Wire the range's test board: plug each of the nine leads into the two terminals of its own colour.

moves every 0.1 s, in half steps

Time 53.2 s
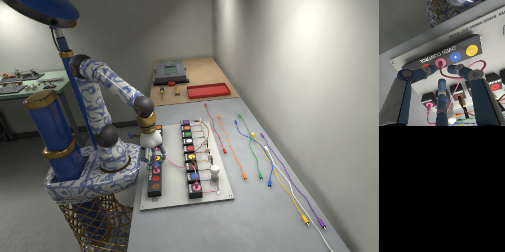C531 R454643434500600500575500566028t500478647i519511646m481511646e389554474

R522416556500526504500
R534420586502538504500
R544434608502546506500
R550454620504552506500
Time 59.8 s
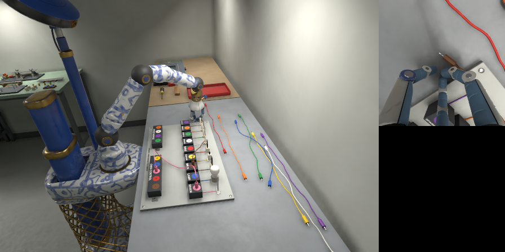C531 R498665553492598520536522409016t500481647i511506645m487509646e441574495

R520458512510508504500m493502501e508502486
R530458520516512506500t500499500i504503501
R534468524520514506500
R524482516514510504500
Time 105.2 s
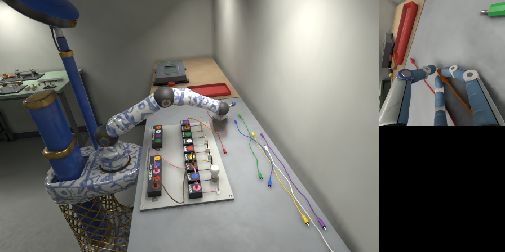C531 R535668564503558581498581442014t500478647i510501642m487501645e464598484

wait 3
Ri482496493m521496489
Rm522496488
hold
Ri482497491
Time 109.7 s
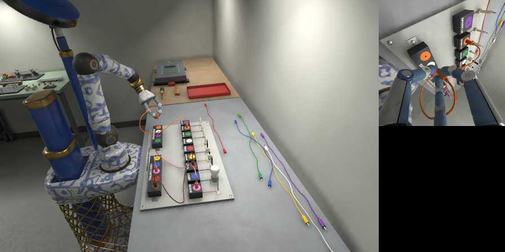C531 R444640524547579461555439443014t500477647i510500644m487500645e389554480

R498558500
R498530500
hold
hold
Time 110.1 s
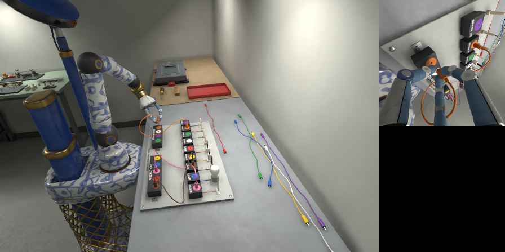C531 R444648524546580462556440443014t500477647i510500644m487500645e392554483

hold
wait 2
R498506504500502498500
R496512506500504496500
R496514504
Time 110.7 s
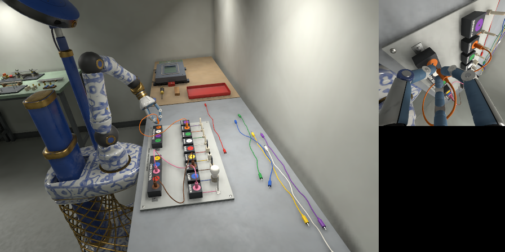C531 R444649525547579461554439442014t500477647i510500644m487500645e394554484

R498514500
R500514500
R500512500
R500510500
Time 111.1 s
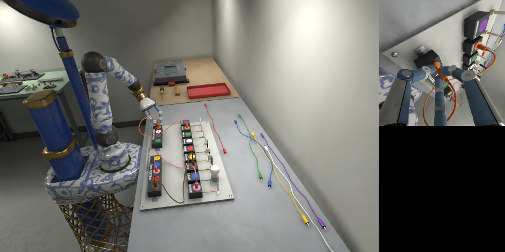C531 R444652525547579461554439442014t500477647i510500644m487500645e396554486

R500510500
R500510500
R500508500
R500506500
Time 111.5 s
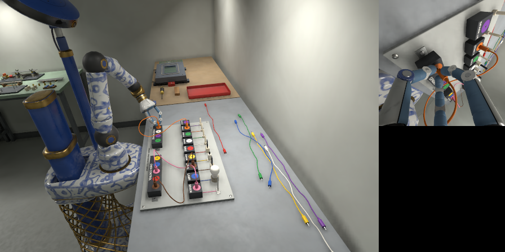C531 R443653525547579461554439442013t500479646i510500644m487500645e397555487

Rt500497501
Rt500495502
Rt500493502
Rt500497502i500502498m502502497
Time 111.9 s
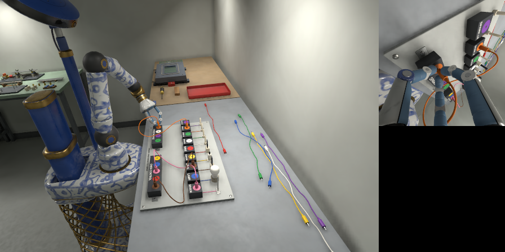C531 R443653525547579461554439442013t500479646i510500644m487501645e397555487

Rt500499503i510506499m490506499
Rt500502503m490506498
R502502498t500502503i510506498m490506498
Rt500500502i506503500m495502500
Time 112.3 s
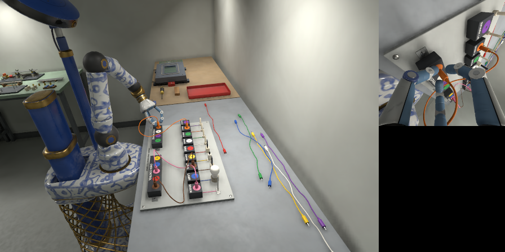C531 R443653525547579461554439441023t500484648i519506642m478506642e397555487

Rt500496501i501501501m500500502
Rt500493499i499499502m502498502
Rt500490497m503498501
Rt500488497
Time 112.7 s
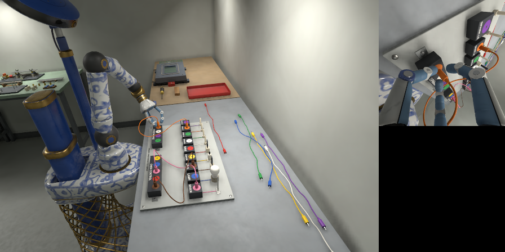C531 R444654525547579461554439442026t500480644i520506644m479505644e397555487

Rt500489499i499499500
Rt500493502
Rt500499506
hold
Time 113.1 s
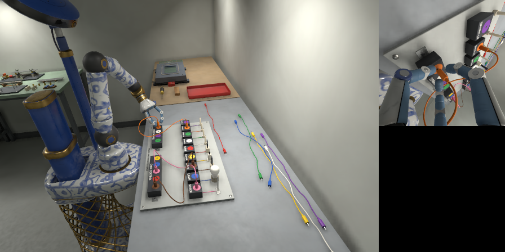C531 R443653525547579461554439441026t500479645i519506644m479505644e397555487

R502502498502500502500
R502498496510500512500
R504490494518500522500
R504482492528500534500t500496502
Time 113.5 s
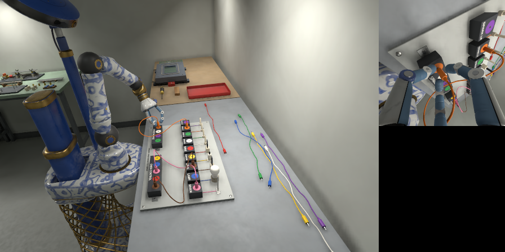C531 R443652525538587468560451437027t500477648i519506644m479505644e393554483

R506478494536500544500i500501500
R508476494540502544500i499502501m502502501
R510480494536500540500i498503502m503503502
R508484494528500532500m503503502
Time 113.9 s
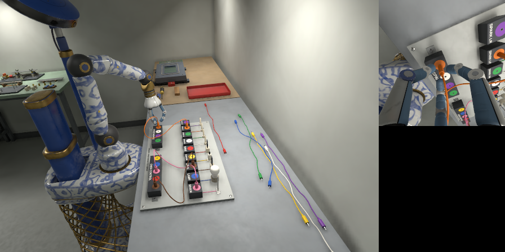C531 R444648524509599493569489429027t500477649i518508645m481508646e385554476

R506490496520500524500i498501502m503502501
R502494498512500514500i499501501
Rm501501500
hold
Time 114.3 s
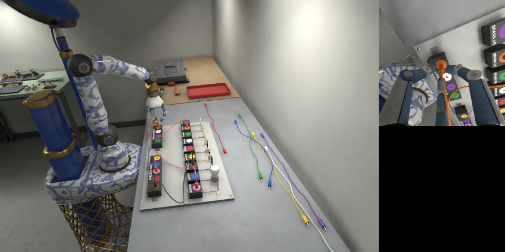C531 R445647524500600501569500428025t500477649i517509646m483509646e386554475

hold
Rt500511498i496498500m504498500
R500502500
Rt500510498i496498500m504498500
Rt500507499i496498500m504498500
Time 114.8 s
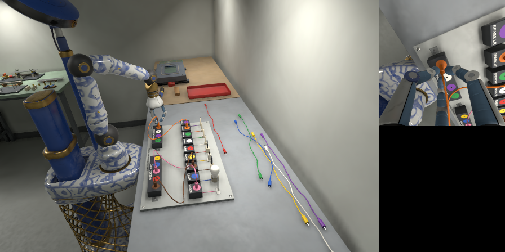C531 R445647524500600500569500428013t500487647i514508647m487507646e386554475

Rt500506500i496498500m504498500
Rt500505500i496497500m504498500
Rt500505500i495497500m504498500
Rt500500499i495497500m501500500
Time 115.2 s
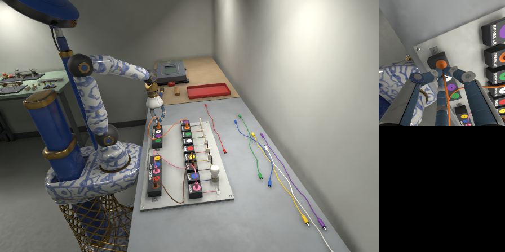C531 R444647524500600500569500428004t500493647i510505647m490506647e386554475

Ri495497500
Rt500516491i482490487m518489488
Rt500528482i469482471m533481472
Rt500528481i469482469m534481470
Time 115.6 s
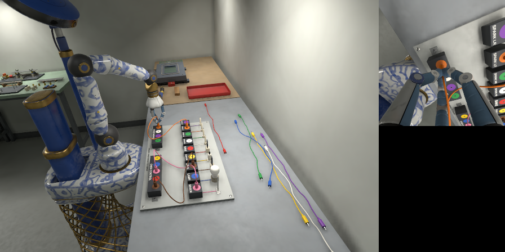C531 R445647524500600500569500428000t500495646i506503647m491506647e386554475

Ri469482470
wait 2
R500502500
R500508500
R500516500
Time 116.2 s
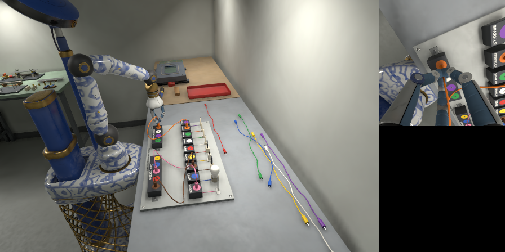C531 R445648524500600500569500428000t500496645i506501645m491507646e386554475

R498522500t500529478i467483467m536478465
R498530498t500532474i464481461m539476459
R500530498t500534471i462480456m541475454
hold
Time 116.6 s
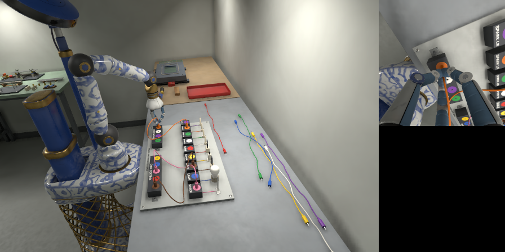C531 R444650524501600500570500428000t500496645i506501645m491506646e387553476

R500524496
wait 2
R502510496t500531475i464482462m538477460
R502500496t500514489i479490483m523485481
R502496496t500492499i503504499m501498497
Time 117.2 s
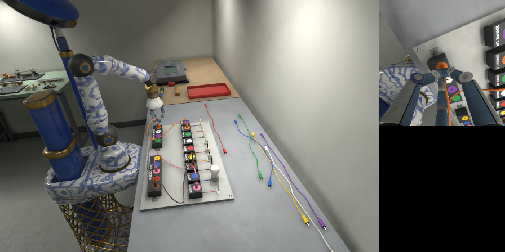C531 R444649524501600500570500428000t500495645i506501645m491506646e387554476

R502492496t500484501i512509502m491504500
R502476498t500484502i514512503m490506501
R506456498500496500500t500490502i511510503
R524432492496484500500t500498501i504503501m496502501
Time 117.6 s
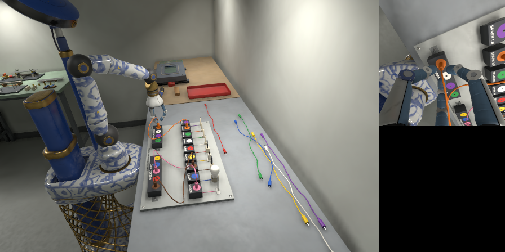C531 R445644524500600500570500429026t500479647i518510647m482510646e385554475

R546416482494468502500m500501500
R574420472490452502500t500501500i499499500m501500500
R596434462488438502500
R612454456484428506500
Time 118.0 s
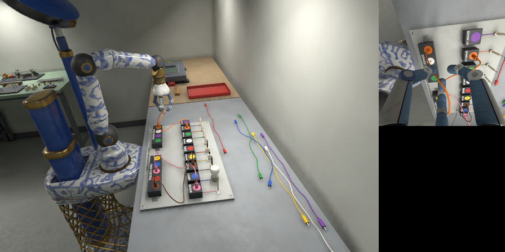C531 R459628518500600495589497455026t500480647i518511647m482510647e391554477

R618472452482422508500
R620486454480420510500
R616496454478422514500
R612504454476422516500
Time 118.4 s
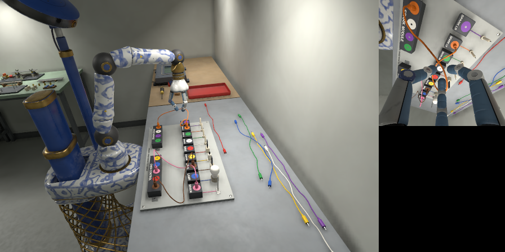C531 R483624508499598481600503509025t500480647i518510647m482510647e411557484

R612510456474422520500
R610514456474424524500
R612522456472426528500
R612532452472428532500
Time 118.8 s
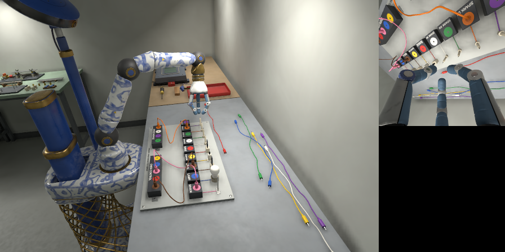C531 R503626500497594466583521551025t500480647i518510647m482510647e433566489

R610544452472430536500
R604562450472436540500
R592578450472442540500
R570588456476452538500
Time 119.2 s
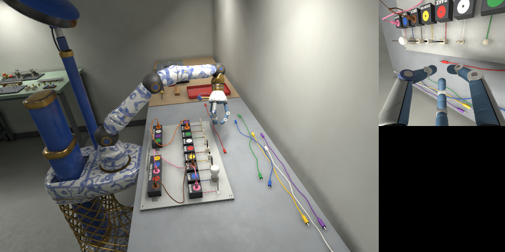C531 R527638488492583444536554576025t500480647i518510647m482510647e455587494

R546590466482462532500
R524580476488474520500
R510562484492486510500
R502532492496494504500
